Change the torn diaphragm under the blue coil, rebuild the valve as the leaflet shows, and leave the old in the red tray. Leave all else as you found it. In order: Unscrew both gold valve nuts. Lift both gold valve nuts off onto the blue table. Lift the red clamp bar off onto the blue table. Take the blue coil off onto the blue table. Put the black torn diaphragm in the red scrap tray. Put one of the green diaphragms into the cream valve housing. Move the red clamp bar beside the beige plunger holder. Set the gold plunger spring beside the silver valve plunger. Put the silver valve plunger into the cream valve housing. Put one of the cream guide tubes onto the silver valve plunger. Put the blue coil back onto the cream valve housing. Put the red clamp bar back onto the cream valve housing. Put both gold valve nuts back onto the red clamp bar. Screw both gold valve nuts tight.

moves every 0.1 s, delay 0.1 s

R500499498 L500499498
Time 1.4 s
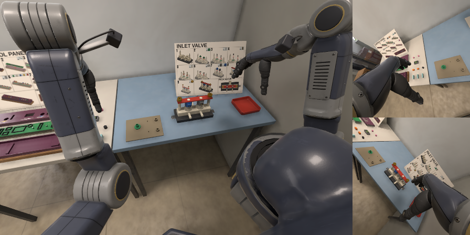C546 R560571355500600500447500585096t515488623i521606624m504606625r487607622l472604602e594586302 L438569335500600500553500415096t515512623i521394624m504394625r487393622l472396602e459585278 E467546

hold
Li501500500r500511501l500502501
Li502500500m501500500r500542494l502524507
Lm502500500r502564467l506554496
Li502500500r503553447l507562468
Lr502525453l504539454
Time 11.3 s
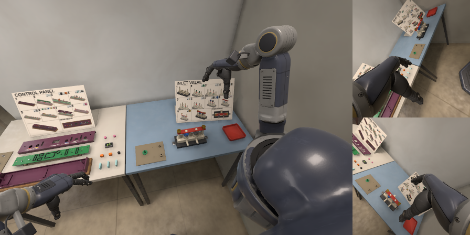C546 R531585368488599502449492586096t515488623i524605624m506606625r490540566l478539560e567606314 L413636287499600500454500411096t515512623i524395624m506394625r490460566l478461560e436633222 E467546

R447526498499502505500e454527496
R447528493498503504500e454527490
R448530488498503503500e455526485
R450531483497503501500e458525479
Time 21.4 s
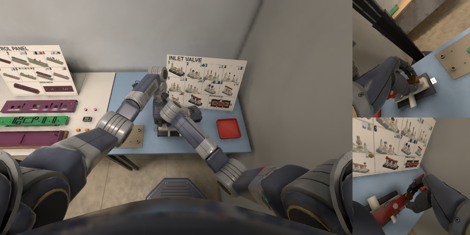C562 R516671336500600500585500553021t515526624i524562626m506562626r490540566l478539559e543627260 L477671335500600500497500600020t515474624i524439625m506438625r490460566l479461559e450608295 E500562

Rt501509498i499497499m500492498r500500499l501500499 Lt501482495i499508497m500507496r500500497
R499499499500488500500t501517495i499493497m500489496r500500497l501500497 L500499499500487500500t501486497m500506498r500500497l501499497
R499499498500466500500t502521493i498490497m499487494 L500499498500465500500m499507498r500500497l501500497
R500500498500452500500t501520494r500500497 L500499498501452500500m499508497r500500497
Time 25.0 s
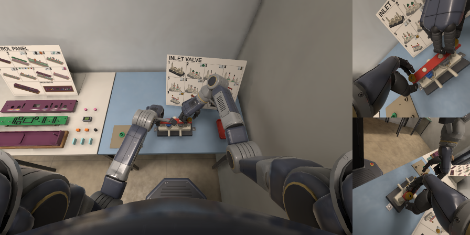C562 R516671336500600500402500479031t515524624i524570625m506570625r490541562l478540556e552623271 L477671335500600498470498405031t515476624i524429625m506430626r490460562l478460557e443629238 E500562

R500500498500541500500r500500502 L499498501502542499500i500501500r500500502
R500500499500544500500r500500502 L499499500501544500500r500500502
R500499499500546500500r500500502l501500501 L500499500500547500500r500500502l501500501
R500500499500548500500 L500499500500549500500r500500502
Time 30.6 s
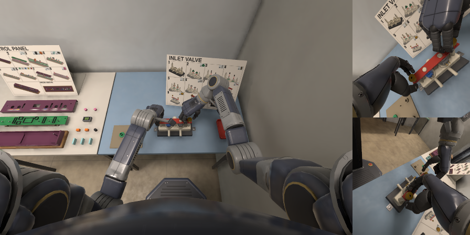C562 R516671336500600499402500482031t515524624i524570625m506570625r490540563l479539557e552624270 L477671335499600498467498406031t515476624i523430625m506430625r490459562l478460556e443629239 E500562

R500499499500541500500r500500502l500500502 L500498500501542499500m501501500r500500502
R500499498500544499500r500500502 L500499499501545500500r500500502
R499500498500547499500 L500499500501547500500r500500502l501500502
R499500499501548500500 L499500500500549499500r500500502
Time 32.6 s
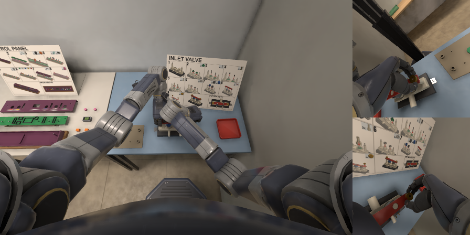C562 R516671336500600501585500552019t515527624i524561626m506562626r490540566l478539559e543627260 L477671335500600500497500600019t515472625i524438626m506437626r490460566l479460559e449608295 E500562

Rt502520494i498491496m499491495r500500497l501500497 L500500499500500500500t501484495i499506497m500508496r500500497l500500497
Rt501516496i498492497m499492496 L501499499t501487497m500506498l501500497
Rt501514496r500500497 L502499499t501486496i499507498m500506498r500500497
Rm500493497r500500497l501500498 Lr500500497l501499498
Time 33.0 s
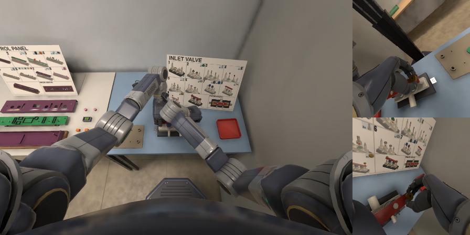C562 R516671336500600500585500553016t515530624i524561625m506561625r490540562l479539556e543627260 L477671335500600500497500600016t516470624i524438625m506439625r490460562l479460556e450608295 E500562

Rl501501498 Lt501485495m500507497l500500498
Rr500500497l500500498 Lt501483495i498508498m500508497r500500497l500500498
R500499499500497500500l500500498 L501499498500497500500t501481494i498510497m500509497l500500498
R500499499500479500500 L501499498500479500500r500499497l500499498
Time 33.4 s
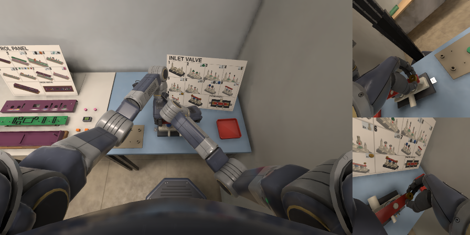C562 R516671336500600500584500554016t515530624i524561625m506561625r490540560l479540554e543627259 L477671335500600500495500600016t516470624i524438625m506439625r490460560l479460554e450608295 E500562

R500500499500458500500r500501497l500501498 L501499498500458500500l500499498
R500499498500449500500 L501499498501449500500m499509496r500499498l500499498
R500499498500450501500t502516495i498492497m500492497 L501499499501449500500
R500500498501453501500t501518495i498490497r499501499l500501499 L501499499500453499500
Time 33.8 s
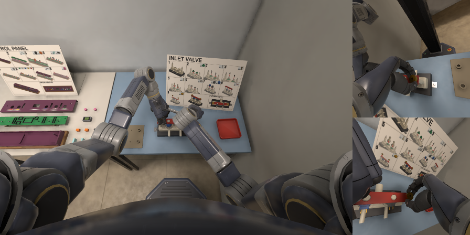C562 R516671336500600499531501595016t515530624i524561625m506561625r490541557l479541552e551629244 L478671335499600500433499574016t516470624i524439625m506440625r490459557l478459552e444616285 E500562

R500500498501456500500t501520494m500490496 L501499499500457499500t502480493m500508497r500499499l500499499
R500500498500459500500r499501499l500501499 L501499499500459500500
R500500499500460501500t501519494i498489496r500502499 L501499499500459500500
R501500499501459501500 L501499499500459500500r499498499
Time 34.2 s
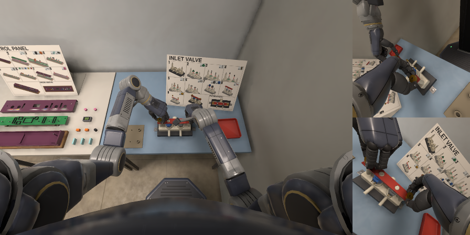C562 R516671336500600499468501595015t515531624i524561625m506561625r490542556l478542551e551629239 L478671336500600499402500519015t516470624i524439625m506439625r490458556l478458551e444624270 E500562

R501500499501457500500 L501499498501458500500
R500500499500454500500 L501500498501455500500
R500500499500452500500 L501500499500452500500
R501499499500451500500 L501499499500451501500
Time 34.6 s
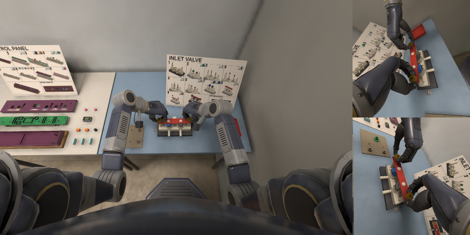C562 R516671336500600500416500554015t515530624i524561625m506561625r490543556l478542551e551629249 L477671336500600499412500453015t515470624i524439625m506439625r490457556l478458551e445629251 E500562

R501499499500451500500 L501499498500452501500
R500499499500454500500 L501500498501455500500
R500499499499457500500 L501500498501458500500
R501499499499459500500 L501500498500459501500
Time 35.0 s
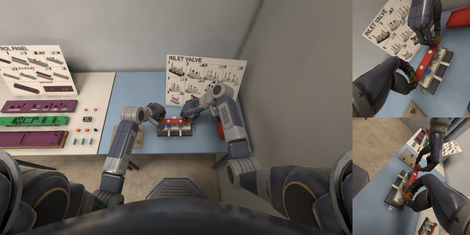C562 R516671336499600500401500488015t516530624i524561625m506561625r490543556l478542551e552624268 L477671336500600499461500408015t515469624i524439625m506439625r490457556l478458551e444629239 E500562

R501499499500459500500 L501500498500459501500
R500499499500459499500 L501500498500460501500
R500499499500457499500 L501500498500458500500
R500499499500454499500t499520493 L501500498500454500500
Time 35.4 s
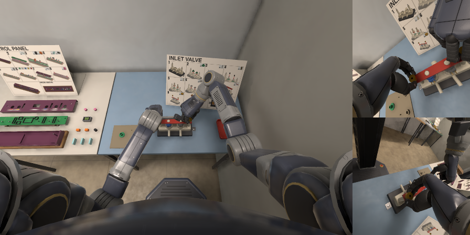C562 R516671336499600500427500432015t516530624i524561625m506561625r490543556l478542551e552616284 L477671336501600500523499403015t515469624i524438625m506438625r490457556l478458551e443629242 E500562

R500499499500450499500 L501500499500451501500
R500499499500447499500 L501500499499448501500
R501499499500453499500t499513496i499493498m500494497 L501499498499452501500t501488496i499507498m500507497
R500499500500473499500t500503499i500498499m500498499 L501499498500473501500t500497499i500502499m500502499
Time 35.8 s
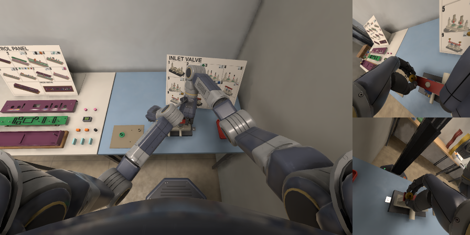C562 R516671336499600500491500400015t515530624i524561625m506561625r490543556l478542551e545606296 L477671336501600500582500443015t515469624i524438625m506438625r490457556l478458551e450627258 E500562

R500499499500499499500t500499500i500501500m500501500 L501499498500499501500t500501500i500499500m500499500
R500499498500527499500t500497500i499502500m500502500 L501499498499527500500t500502500i500497500m500498500
R501499499500546499500t500496500i499503500m500503500 L500500499499547500500t500503500i499497500m500497500
R501499499500552499500t500495500i499505500m500506500r500499501l500500501 L500500499500553500500t500506500i500494500m500494500r500501501l500500501
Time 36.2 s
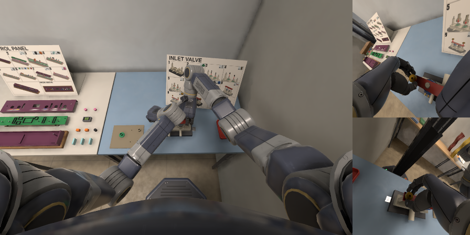C562 R516670336500600500462500408021t515528624i524564626m506564625r490543556l478542551e548609292 L478671335500600499561499421021t515471624i524435625m506435626r490457556l478458551e446629251 E500562

R501500498500551500500t500494500i500506500m500506500r500498503l500498504 L501499498501551500500i500495500m500493500r500502504l501502503
R501500499500546500500t500497500r500496505l500499503 L500499499501547500500i500496500m500496500r500501503l501502506
R500500499500542500500t500499500i500502500r500498506l501498505 L499499499501543500500r500501506l500501503
R500500499500541500500l501500503 L499500500500541500500t500500501l501502503
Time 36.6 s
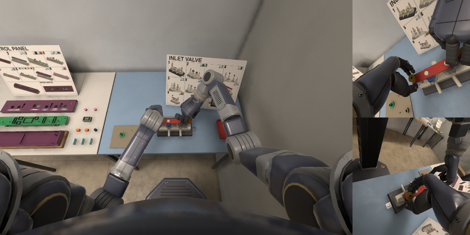C562 R516670336500600500410499456032t515523624i524570626m506569626r490540561l478540554e552620277 L478671335500600499493499400031t515476624i524430625m506430626r490458560l478460555e443629239 E500562

R500500499500540500500l500500503 L499500500500540500500r500500504l501502503
R500500499500540499500r500500502l500500502 L500499500501540499500r500500502
R500500499500542499500r500500502 L500499499501543499500r500500502l500500502
R500499498500545500500r500500502l500500501 L500500499500546500500m501500500r500500502
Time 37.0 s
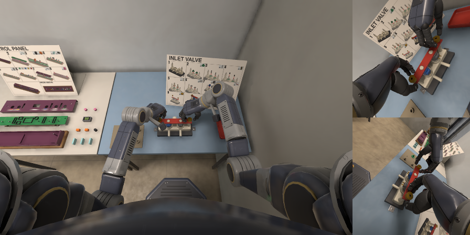C562 R516671336500600499403500526031t515523624i524570626m506570626r490540564l478540558e551627260 L478671336500600500430500428031t515476625i524430625m506430626r490459564l479461558e444629242 E500562

R500499498500547500500r500500502l500500501 L500499499500548500500l500499501
R500500499501548500500 L499499500500549500500r500501501
R499500499501548500500 L499500500500548500500r500501501
R499500499500544500500 L500500499499545500500
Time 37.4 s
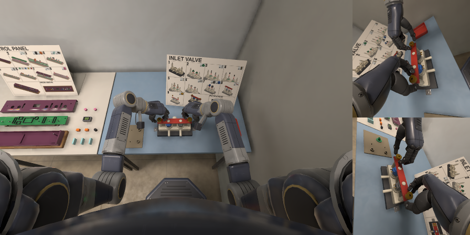C562 R517670336499600500444500583031t515523624i524570626m506570626r490540566l478540559e551629242 L478671336500600501400500492031t515476625i524430625m507430626r490460566l478461559e444627260 E500562

R499500499500541499500l501499501 L500499499499542500500
R499500499500540499500 L500499499500541500500
R499500499500540500500 L500499499500541500500
R499500499500541500500 L500499499500540500500
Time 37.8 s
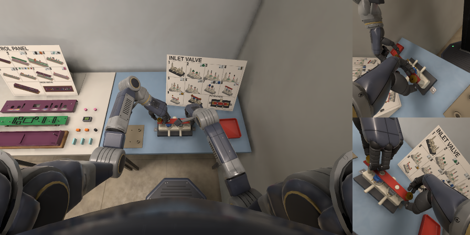C562 R516671336499600499502501600031t515523624i524570626m506570626r490540566l479539560e552629239 L478671336500600500415500552031t515476625i524430625m507430626r490460566l479461559e443621277 E500562

R499500499500544500500 L500499499500543500500
R500499499500548499500i500498500m500499500 L500500499500547500500t500498500i500501500m500501500
R500499499500551499500t500504501i500494500m500494500 L500500499500550500500t500494500i500505500m500506500
R500500500500553499500 L500499499500552500500
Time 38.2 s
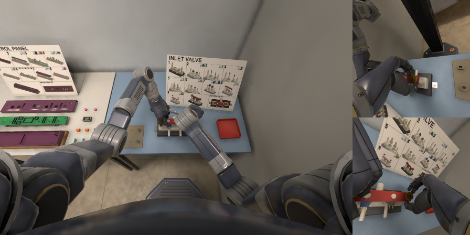C562 R516671336500600500560500580029t515524624i524568626m506568626r490540566l479539560e548629251 L478671335500600500462500592028t515474625i524431625m507431626r490460566l479461559e446612292 E500562

R500499499500540499500t500504500i500494500m500494500 L500499499500539500500t500494500i500505500m500506500
R500498498499519500500t500506500i500494500m500494500 L500499499500518500500t500500499i500505500m500506500
R500499498499505500500t500506500i500494500m500494500 Li500505500m500506500
Rt500501500m500499500 Lt500497499i500501500m500501499
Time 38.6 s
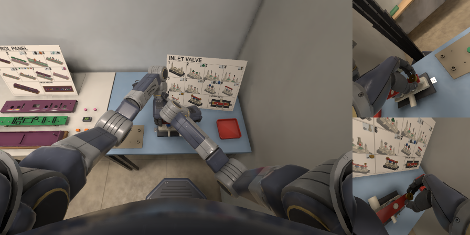C562 R516670336500600501585500552019t515528625i524562626m506562626r490540566l479539560e543627260 L478671335500600500497500600020t515472624i524437626m507438626r490460566l479461559e449608295 E500562

R500500498t500509497i499495498m500496497r500500499l500500499 Lt501487497i499503498m499503497r500500498l500500499
R500501499499485500500t501517494i498492496m499492495r500500497l500500497 L500499499500485500500t502478494i499506497m499506496r500500497l501500497
R500501499499463500500t502522492i498489495m499489494l501500497 L500499499500463500500i499507498m499508497
R500499498500451501500t501518494i498491497m500492497r500500497 L500499497500451500500t502484495m500506498r500500497
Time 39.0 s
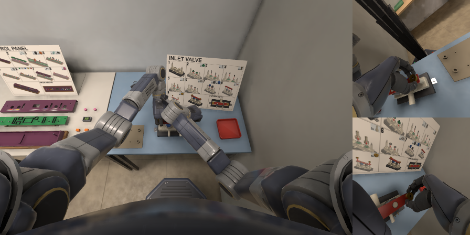C562 R516671335500600499569500573016t516530624i524560625m506561624r490540564l479539557e547628254 L478671335500600500471500596016t515468624i524437625m506438625r490460563l479461557e447610292 E500562

R500499498501449501500t501520493m500491497r500500497l501501497 L501499497500449500500t502483494i498509497m500507497r500500497l501499498
R500499498501451500500i498490497 L501499497500451500500t503479493i498510497m500508497l501500498
R500499498501455500500r500500497 L501499498500455500500i498509497r500500497l500500498
R501499499500458501500m500490496r500500497l500500498 L501499498500458500500l500500498
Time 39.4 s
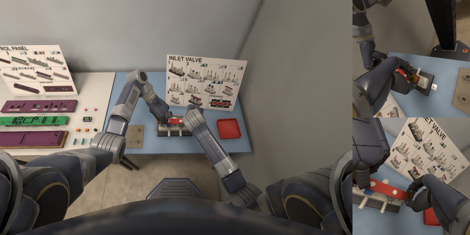C562 R516671335500600499495501600015t516531624i524561625m506561625r490540560l479540554e552629240 L478671336499600500411500546015t514469624i524438625m506439625r490460560l479460554e443620279 E500562

R501499499500460501500 L501499498500459500500r500499497l500500498
R501499499501460500500r500501497l500500498 L501499498500459500500
R501499499501458500500 L501499498500458500500t505478493r500499498l500499498
R501499499500455500500 L501499498501455500500
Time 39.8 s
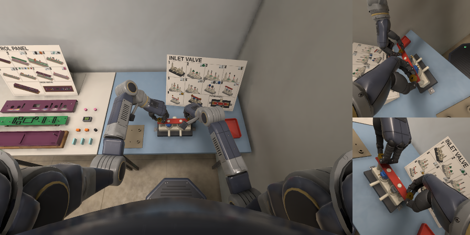C562 R516671336500600500444500583015t516531624i524561625m506561625r490540557l479540552e551629241 L477671336499600499400499493015t514469624i524438625m506439625r490459558l479460552e444627263 E500562

R500499499500452500500t500519494r499501499l500501499 L502499498501452500500
R500499499500451501500 L502499498500451500500r500499499l500499499
R501499499500451501500 L502500498500452500500
R501499500500453500500r500502499l500501499 L502499498501454500500
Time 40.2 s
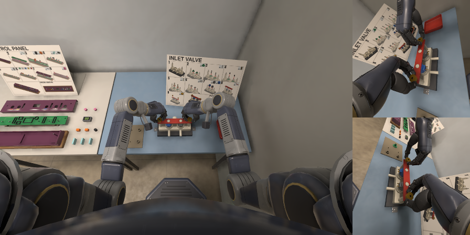C562 R516671336500600500401500516015t516530624i524560625m506561625r490541557l478541551e551628257 L477671336499600499436499423015t514468624i524437625m506439625r490458557l478459551e445629245 E500562

R500499500500456500500 L502499498501457500500i498510497r499499499
R500499499500459500500 L502500498501459500500
R500499499500460500500 L502500498500459500500
R500499500500459499500 L502500499500459500500
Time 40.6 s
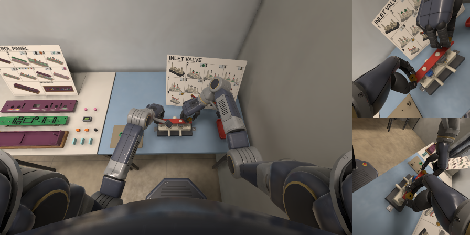C562 R516671336499600500407499463015t516530624i524560625m506561625r490543556l478542551e553621275 L477670336500600499486499401015t515468624i524437625m506438625r490458556l478458551e443629239 E500562

R500499500500458499500 L502500499501458500500
R500499499500455500500t499520493 L502499499501455500500
R500499499500452500500 L502500500500451500500
R500499499500449500500 L502500500500448501500
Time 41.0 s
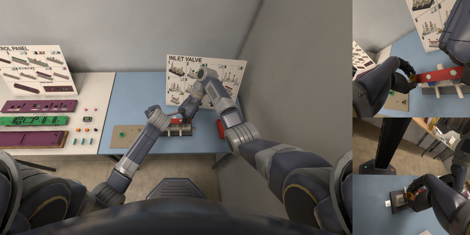C562 R516670336500600500452500412015t516530624i524560625m506561625r490543556l478542551e550611291 L477671336501600500552499414015t514468624i524437625m506439625r490458556l478458551e445629248 E500562

R500499499500449500500t499516495i498491497m500493497 L501499500500449501500t504484495i498509497m500507497r500499500
R500499500500467499500t499506498i499497499m500497499 L501499499500467501500t501494498i499503499m500503499
R500499499500491499500t500499500i500501500m500501500 L501499499500491500500t500501500i500499500m500499500r500501500
R500499499501519500500t500498500i500502500m500501500 L500499499500519500500t500502500i500498500m500498500r500501500
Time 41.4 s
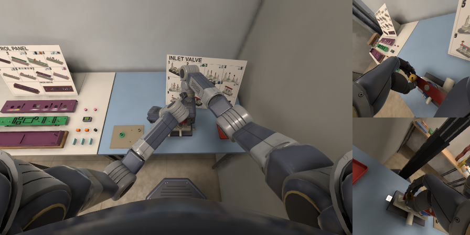C562 R516670336500600499497499400017t516530624i524562626m506562626r490543556l478542551e544605297 L477670335500600500585500447017t514469624i524436625m506438625r490457556l478458551e451627259 E500562

R500499499501542500500t500497500i500503500m500503500 L501500499500542500500t500503500i500497500m500497500
R500500499500552500500t500496500i500503500m500503500 L501500499500551500500t500503500i500496500m500496500
R500500499500553500500t500493500i499507499m500507499r500499502l500499501 L500499499500552500500t500506500i500495500m500494500r500502502l500501501
R501500499500548500500t499496500i499506500m500505500r500498506l501498505 L500499499500549500500t501505500r500501506l501502505
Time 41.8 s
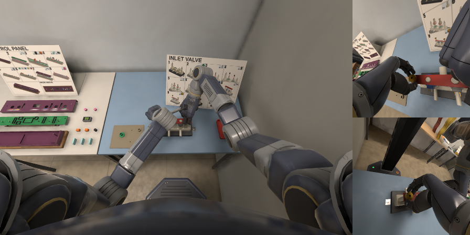C562 R516670336500600500433500426026t516525624i524566626m506566625r490543556l478541551e551614286 L478671335500600499531499405026t514473624i524432625m506433625r490459556l478459551e444629244 E500562

R501499498500543500500t499498500i499504500r500499505l500498504 L500499499501544500500t501503500r500501505l500501504
R500499499500541500500t499501500r500499503l501499506 L499500499501541499500l501501503
R500500499500540500500r500498503 L499500499500540499500r500500502l501502503
R500500499500540500500r500498504l501500504 L499499500501540499500r500500502
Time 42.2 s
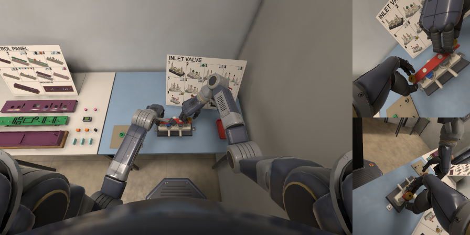C562 R516670336500600499402500480031t515524624i524570626m506570626r490541562l479539557e552623271 L478671335500600499468499405031t515476624i524430625m506430625r490460562l479461556e443629239 E500562

R500500499501541500500l500500502 L500499500501542500500r500500502
R499500498501544499500 L500499499500545500500r500500502l500500501
R499500498500547500500r500501501l500500501 L500499499500547500500r500500502l500499501
R500500499500548500500r500501501 L500500499500549500500r500500502
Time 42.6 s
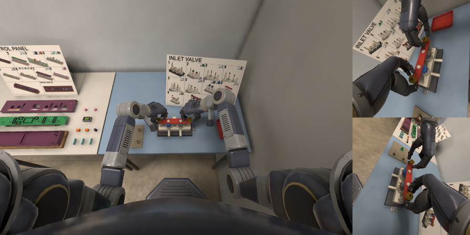C562 R516670336500600500411500546031t515524624i524570626m506570626r490539565l478539559e551629252 L478670336499600500417499445031t515476624i524430625m506430625r490460564l479462558e445629249 E500562

R500500499500548500500r500501501 L499500499500549500500r500500502l500499501
R499500499500546500500 L499499499499546499500l500500501
R499500499500542499500 L500499499499543500500l500500501
R499500498500540499500 L500499499500541500500
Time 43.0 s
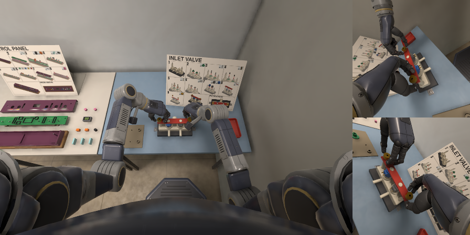C562 R517670336500600499461501592031t515524624i524570626m506570626r490540566l479539560e551629239 L478670336500600500401500512031t515476624i524430625m506430625r490460566l478461559e443625267 E500562

R499500499500540500500 L500499499500540500500
R499500499500540500500 L500500499500540500500
R500499499501543499500 L500500499500543500500
R500499499501547499500 L500499499500546500500
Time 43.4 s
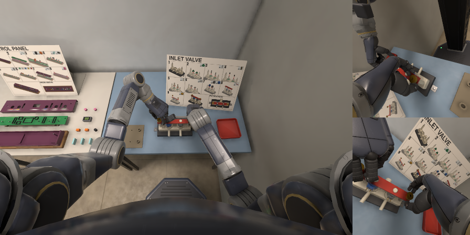C562 R516670336500600500521500598031t515524624i524570626m506570626r490540566l479539560e551629242 L478671336500600500427500568031t515476624i524430625m506430625r490460566l478461559e443618283 E500562

R500500500500550500500t500504500i500494500m500495500 L500499499500549501500t500495500i500505500m501505500
R500500500499553500500 L500499499500552501500
R500499499499546499500t500504500i500494500m500494500 L500499499500545500500t500495500i500505500m500505500
R500498498500525499500t500504500i500494500m500494500 L500499499500524499500t500495500i500505500m500505500
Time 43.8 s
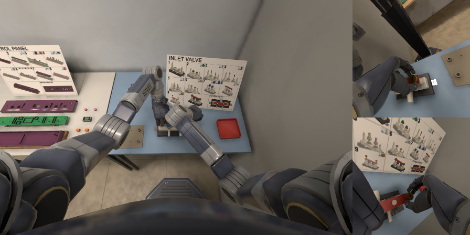C562 R516670336500600501581500558022t515527624i524564626m506565626r490540566l479539560e544627258 L477670335500600500491500600022t515472624i524435625m507434625r490460566l478461559e449608295 E500562

Rt500499500i500494500m500494500 Li500505500m500505500
R500499498499501500500i500494500m500494500 Lt500501500i500505500m500505500
Rt501506498i499496498m500497498l500500499 Lt500497499i499502499m500502499
Rt501515496i499493497m500494496r500500497l500500497 Lt501487496i499504498m500504497r500500498l501499499
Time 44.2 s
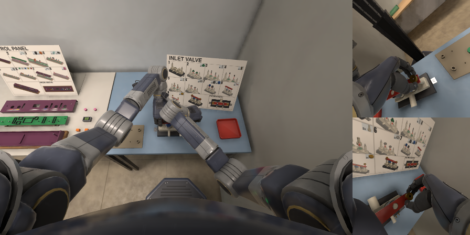C562 R516670336500600501585499552019t515527624i524561626m506561626r490540566l478539560e543627260 L477670335500600500497500600019t515473625i524439626m506438626r490460566l478461559e449608295 E500562

R499501499499491500500t502522493i498490495m500491494l501500497 L500500500500492500500t502478493i498507497m499507496r500500497l501500497
R500500499500470500500i498489496r500500497 L501499499500471500500t501481494i499507498m499506497l501499497
R500500499500453501500m499491496r500500497l501501498 L501499498500453500500t501485496r500500497
R500499498500449500500l501500498 L501499497500449500500r500500497l501500498
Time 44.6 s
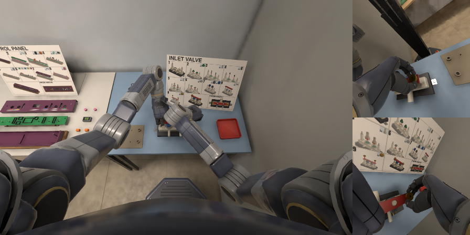C562 R516670336500600499558501581016t515530624i524561625m506560624r490540562l479540557e548629250 L478671335500600500459500591016t515469624i524438625m506439624r490460563l479460556e446612291 E500562

R500499498500450500500r500500497l500500498 L501499497500450500500t502483495i498509498m500506498l500500498
R500500498500454501500t502519494i498489496r500500497l500500498 L501499498500454500500t503480493i498509497m500507497r500500497l500500498
R500500498501458501500 L501499498500458500500t504478493l500500498
R501500499501459500500t501518494r500501497l500501498 L501499498500459500500r500499497l500499498
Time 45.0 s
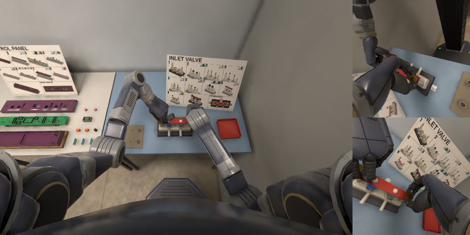C562 R516670336500600499484501599015t516531623i524561625m505560625r490540559l479540554e552629239 L477670336500600500407500536015t513470624i524439625m506439624r490460560l479460554e443622276 E500562

R501500499501459500500 L501499498500459500500l500499498
R501499499501459500500 L501499498501459500500
R501499499500457500500t500518494r499501499l500501498 L501499498501457500500t505479493r500499498l500499498
R500499499500453500500 L501499498500453500500
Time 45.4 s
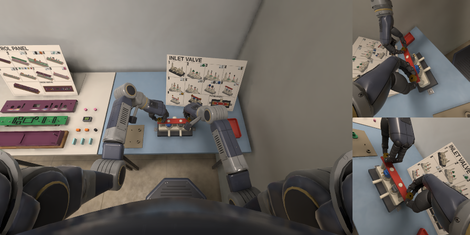C562 R516670336500600500435500576015t516530623i524561625m505560625r490541557l478541552e551629243 L477670336500600500402500481015t513469624i524439625m506439624r490459558l478459552e444628259 E500562

R500499499500451501500 L502499498500451500500
R501499499500451501500t499519494m501492497r500501499 L502499498500451500500i498510497r499499499
R500499499500452500500 L502499498501453500500
R500499499500455500500 L502499498501456501500
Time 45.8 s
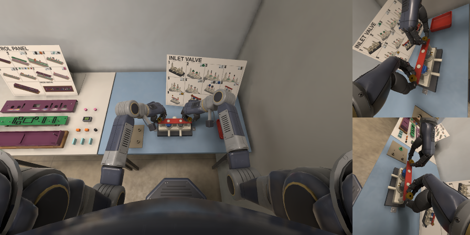C562 R516670336500600501400500505015t516530624i524561625m506560625r490542556l478542551e552627261 L477670336500600499446499416015t514468624i525438625m506438624r490458556l478459551e444629242 E500562

R500499499499458500500 L502499498500459501500
R500499499499459499500 L502499499500460500500
R500499499500459499500 L502499499501460500500
R500499499500458500500 L502499499501459501500
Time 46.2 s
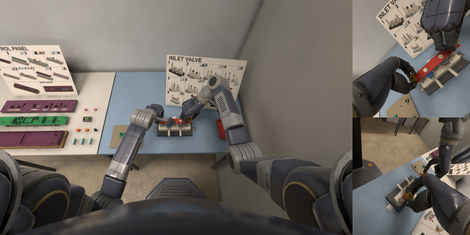C562 R516670336500600500412500453015t516530624i524561625m506560625r490542556l478542551e553620278 L477670336500600499497499400015t514468624i525438625m506438624r490458556l478459551e443629239 E500562

R500499499500456499500 L502499499500456501500t506480493i497511496r500499500
R500499499500452499500 L501499499500453500500
R500499499500449499500 L501499499500449501500
R500499499500447499500t498518494i498490497r500501500 L501499499500447501500t505481493
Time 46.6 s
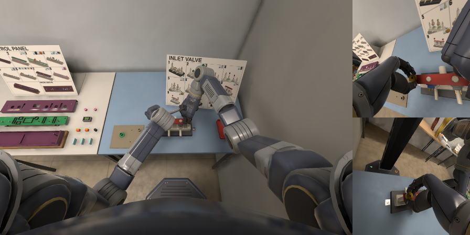C562 R516670336499600500463500407015t516530624i524561625m506560625r490542556l478542551e548609293 L477670336501600499563499422015t515468624i524438625m505438624r490457556l478459551e446629252 E500562

R500499499500460499500t499509498i499495499m500496499 L501499499500460501500t502491497i499505498m500504499
R500499499500482499500t500499500i499500500m500501500r500499500 Lt499500500i501500500m500499500
R500499499500510499500t500498500i500501500m500501500r500499500 L501499499500511500500t499501500i500498500m500498500
R500500499500536499500t500497500i500502500m500502500 L501499499500537500500t500503500i500497500m500497500
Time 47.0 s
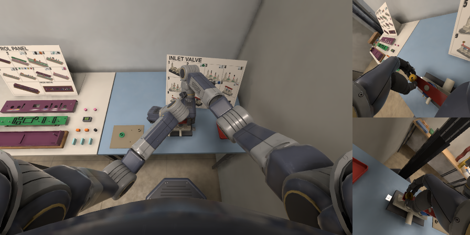C562 R516670336499600500490500400019t516529624i524563626m506562625r490542556l478542551e545606296 L477670335500600500581500442018t514470624i525437626m505437625r490457556l478459551e450627258 E500562

R501500499500550499500t500496500i500503500m500503500 L500499499500550500500t500503500i499496500m500496500
R501499498500553499500t500494500i500506499m500508499r500499502l500499502 L500499499500552500500t500506500i500494500m500494500r500502502l500501501
R501499498500549500500i499506499r500499504l500499503e516525467 L500499499501550500500m501495500r500503504l500501503
R501500499500544500500t499498501i499504500m500504500l501498506 L500499499501545500500t501503500i500497500r500502507l501502506
